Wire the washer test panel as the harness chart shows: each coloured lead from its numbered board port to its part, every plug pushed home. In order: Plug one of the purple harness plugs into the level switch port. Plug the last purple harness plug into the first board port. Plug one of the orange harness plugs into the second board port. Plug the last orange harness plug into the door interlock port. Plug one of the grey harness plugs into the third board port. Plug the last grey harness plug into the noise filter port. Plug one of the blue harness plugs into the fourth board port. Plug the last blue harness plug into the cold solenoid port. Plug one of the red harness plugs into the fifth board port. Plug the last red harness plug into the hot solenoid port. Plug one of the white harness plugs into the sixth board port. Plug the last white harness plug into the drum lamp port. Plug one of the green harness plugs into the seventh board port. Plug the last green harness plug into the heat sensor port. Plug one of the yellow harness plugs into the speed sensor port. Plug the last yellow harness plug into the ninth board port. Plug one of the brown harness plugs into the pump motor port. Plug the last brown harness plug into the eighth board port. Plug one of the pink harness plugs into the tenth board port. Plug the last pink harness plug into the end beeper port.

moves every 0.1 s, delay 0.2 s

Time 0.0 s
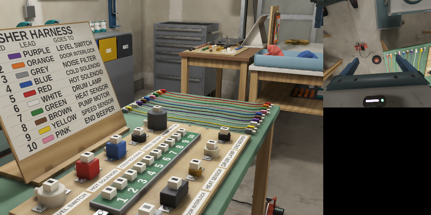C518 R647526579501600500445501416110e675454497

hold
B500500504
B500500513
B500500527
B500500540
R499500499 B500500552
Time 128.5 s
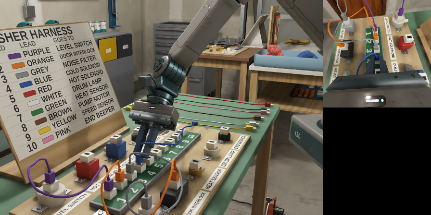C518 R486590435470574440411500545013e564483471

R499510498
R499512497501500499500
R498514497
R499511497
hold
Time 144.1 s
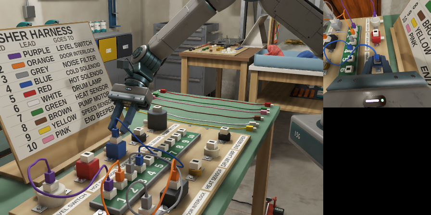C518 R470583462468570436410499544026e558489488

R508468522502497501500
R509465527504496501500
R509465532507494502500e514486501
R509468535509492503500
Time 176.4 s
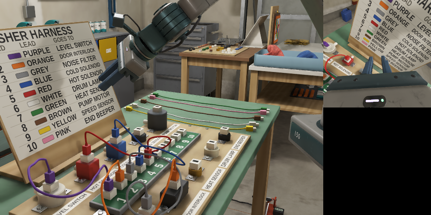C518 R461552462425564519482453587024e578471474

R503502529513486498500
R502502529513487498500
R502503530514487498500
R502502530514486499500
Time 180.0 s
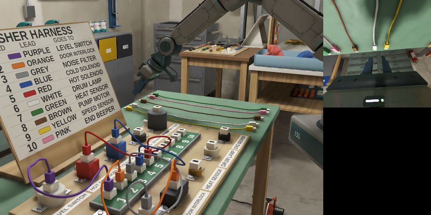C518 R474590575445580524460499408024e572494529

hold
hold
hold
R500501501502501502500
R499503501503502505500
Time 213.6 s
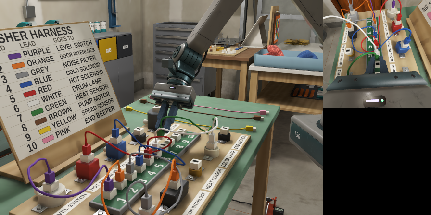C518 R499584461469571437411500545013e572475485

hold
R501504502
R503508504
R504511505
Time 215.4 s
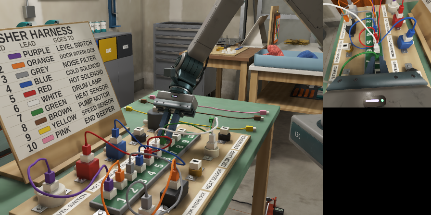C518 R500592463469571437410500544013e568479487

R499512497
hold
R499512497502500498500
hold
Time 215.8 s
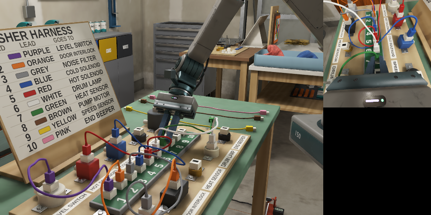C518 R500592463468571437410499544013e568479488

hold
R499506499501500499500
R500501500
R500499500500500499500
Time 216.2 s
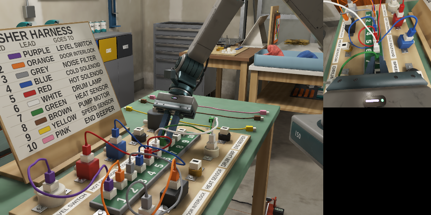C518 R500592463468571437410499544013e568479488

R500497500
hold
hold
R500500500
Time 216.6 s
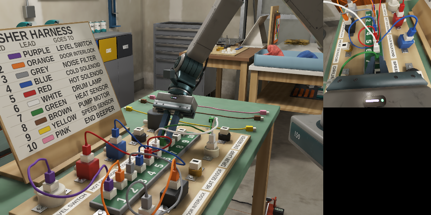C518 R500592463469572437410500544013e568479487

R500501500
R500502500
R500502500500500500513
hold
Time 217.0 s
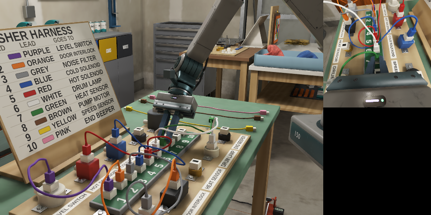C518 R500592463469571437410500544013e568479488

hold
hold
R500500500
R500498501
R501494503
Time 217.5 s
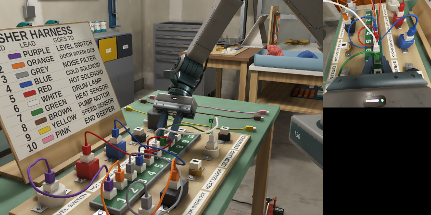C518 R500592463469571437410500544026e568479488

R503488507
R505483510
R507478513
R508472516501500499500
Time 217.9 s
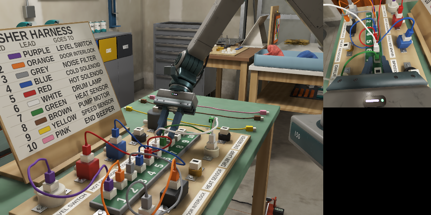C518 R501588466469571437410500544026e571476488

R510467518504500498500
R511464520506499498500
R512464520509498497500
R512465522511498495500
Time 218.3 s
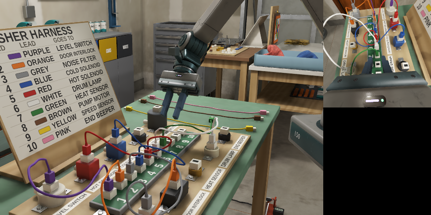C518 R505574473470575441410499544026e581469487

R513467522514498494500
R515472524517498493500
R516481525518498493500
R516491526518498492500
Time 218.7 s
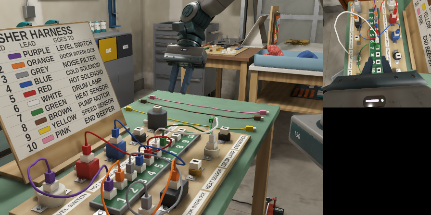C518 R510562482477585453409498542026e591463484

R517502528518498492500
R518510530518498492500
R519518531518498492500
R519524532518498492500
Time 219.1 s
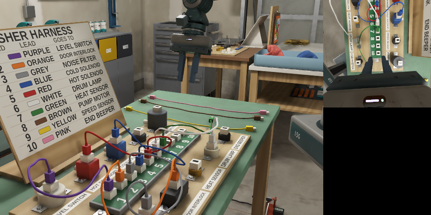C518 R518560495489597480408497539026e597460481

R520527532518497493500
R520527532518498493500
R520526532518498492500
R520525532518498492500
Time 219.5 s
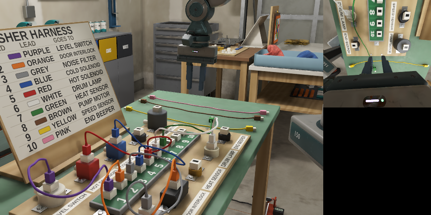C518 R526570509499600506406497535026e594462478

R520525532518498493500
R520524532518498493500
R518522530517498493500
R516519526516498494500
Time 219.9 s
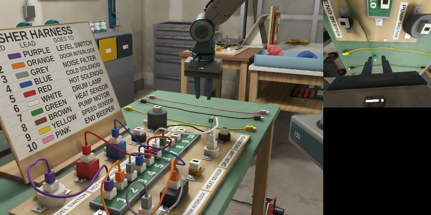C518 R535581523509595531405499532026e586466473

R514516521513498495500
R511512517510499496500
R507508512507500497500
R504505507504500498500
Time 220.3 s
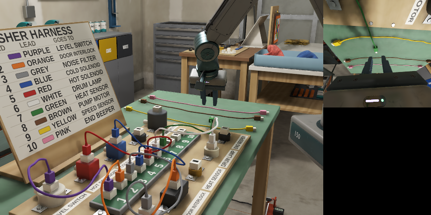C518 R540587532515586549405500530026e577472466

hold
R501501501
hold
hold
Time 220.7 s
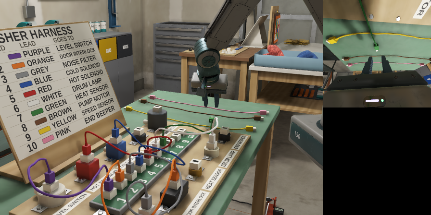C518 R541589534517584552405501530026e575474464

hold
R500503500502499500500
R501506501504499499500
R501511502508499498500
R502514504511499497500
R502517504510499497500
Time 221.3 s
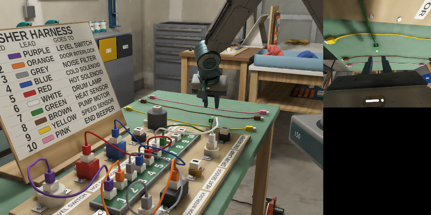C518 R542590534517582555404500529026e572478460

R502517503508499498500
R501517502505499499500
R500515501
R500512500
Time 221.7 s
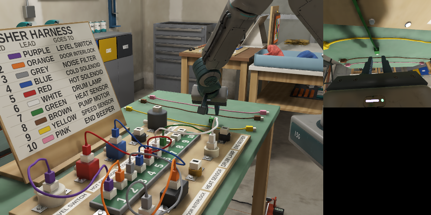C518 R542598536519573566404500527026e564489450

R500509501
R500505500
hold
hold
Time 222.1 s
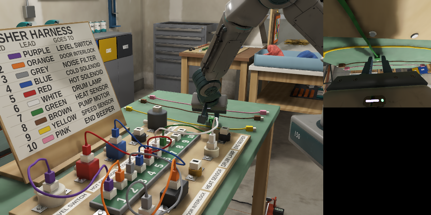C518 R542602536518572567404500527026e561493449

R500500500500500500474
hold
hold
hold
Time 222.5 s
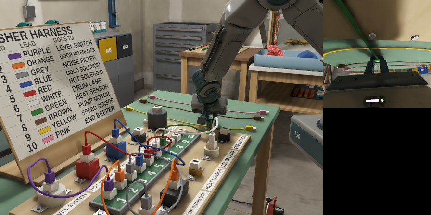C518 R542603536518572567404500527015e561493449

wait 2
R500498500
R500495500
R500490500
R500486500
R499481499501499498500
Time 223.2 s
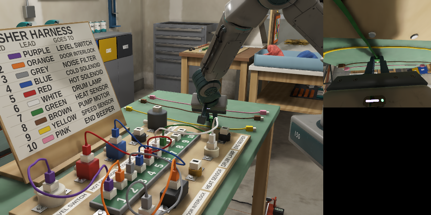C518 R542601536518572567404500527015e563491449

R498478497502497496500
R496477494502495494500
R494477493503494493500
R492479491504492490500
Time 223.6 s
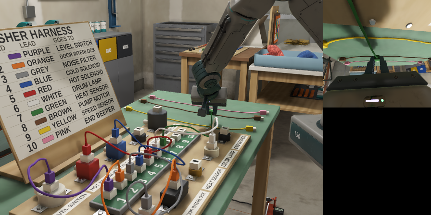C518 R541593535519571568403503524015e568486448

R490481488505491488500
R489483487506489486500
R489484487506488486500
R488484486506488486500
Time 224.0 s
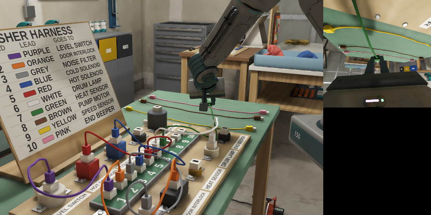C518 R538584530520563575402516513015e571485444

R488484486506489485500
R487484486506489485500
R488484486506489485500
R488483486506488486500
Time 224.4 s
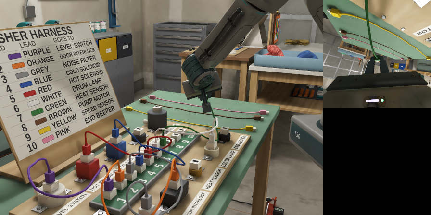C518 R533577524519552583407537499015e573486438

R487484486506488486500
R487484486506488486500
R487484486506488485500
R487484485506488485500
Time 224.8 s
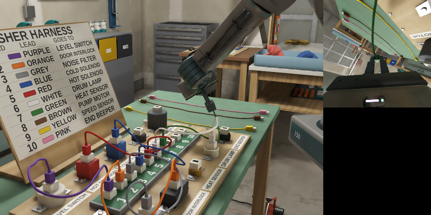C518 R527570518514541590418556488015e576487434

R486484485505489486500
R486484485505489486500
R487484486506488485500
R487484485506488485500
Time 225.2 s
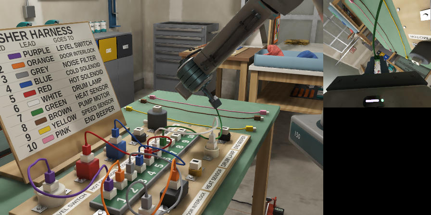C518 R522563512506531595435573480015e579486432

R486484485506488486500
R486485485506488486500
R486485485506488486500
R486484485506488486500
